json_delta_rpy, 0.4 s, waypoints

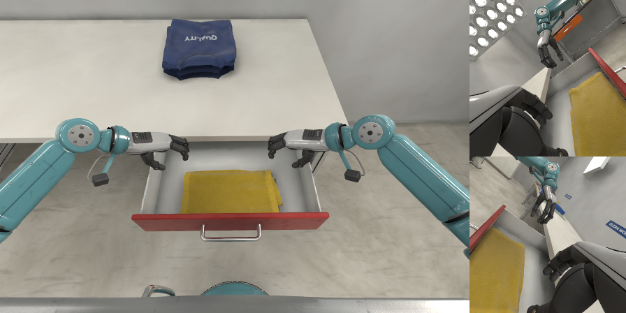R 470 -133 847, 9 23 -97, 36 90 24, 52, tips 15 13 124, 21 80 125, 4 80 125. L 463 167 847, 10 -22 -97, -39 89 -24, 51, tips 15 -14 124, 21 -80 125, 4 -80 125. Base. Head 0 56. Camera 138 0 1353, 56 0 -83, 0 -100 0

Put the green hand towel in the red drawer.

{"right": {"position": {"x": 2.2, "y": -0.3, "z": 26.1}, "rotation": {"roll": 0.4, "pitch": -0.5, "yaw": -9.8}, "thumb": {"thumb_x": 0.1, "thumb_y": -0.3, "thumb_z": 0.0}, "index": {"index_x": 0.0, "index_y": 0.2, "index_z": 0.0}, "middle": {"middle_x": 0.0, "middle_y": 0.2, "middle_z": 0.0}}, "left": {"position": {"x": 3.9, "y": -4.2, "z": 26.1}, "rotation": {"roll": -0.5, "pitch": -0.5, "yaw": 9.8}, "thumb": {"thumb_x": 0.1, "thumb_y": 0.3, "thumb_z": 0.0}, "index": {"index_x": 0.0, "index_y": -0.2, "index_z": 0.0}, "middle": {"middle_x": 0.0, "middle_y": -0.2, "middle_z": 0.0}}, "base": {"forward": 0.1, "left": 0.1, "turn_left": 0.0}, "head": {"pan": 0.0, "tilt": -0.2}}
